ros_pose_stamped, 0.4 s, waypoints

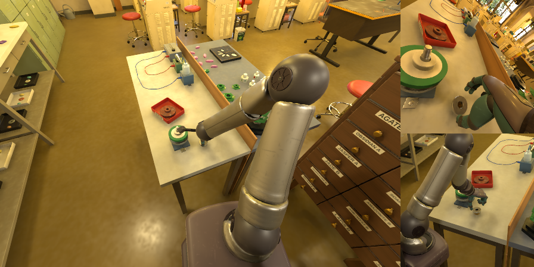R 506 60 56, 0 0 -100, 98 -22 0, 59, tips 15 10 124, 23 83 125, 7 84 125, -10 40 66, -22 39 59. Camera 16 144 733, 61 -8 -79, -13 -99 0
pose: {position: {x: 0.5061, y: 0.0599, z: 0.0563}, orientation: {x: 0.782, y: 0.624, z: 0.002, w: 0.002}}
gripper: {position: 0.0588}
thumb: {thumb_x: 0.0146, thumb_y: 0.0098, thumb_z: 0.1244}
index: {index_x: 0.0234, index_y: 0.0834, index_z: 0.1252}
middle: {middle_x: 0.0065, middle_y: 0.0839, middle_z: 0.1252}
ring: {ring_x: -0.0099, ring_y: 0.0402, ring_z: 0.0658}
little: {little_x: -0.0216, little_y: 0.0388, little_z: 0.0595}

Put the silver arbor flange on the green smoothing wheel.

pose: {position: {x: 0.5047, y: 0.0602, z: 0.0301}, orientation: {x: 0.782, y: 0.624, z: 0.001, w: 0.002}}
gripper: {position: 0.0519}
thumb: {thumb_x: 0.0151, thumb_y: 0.0120, thumb_z: 0.1244}
index: {index_x: 0.0234, index_y: 0.0806, index_z: 0.1252}
middle: {middle_x: 0.0065, middle_y: 0.0815, middle_z: 0.1252}
ring: {ring_x: -0.0100, ring_y: 0.0404, ring_z: 0.0655}
little: {little_x: -0.0206, little_y: 0.0389, little_z: 0.0595}
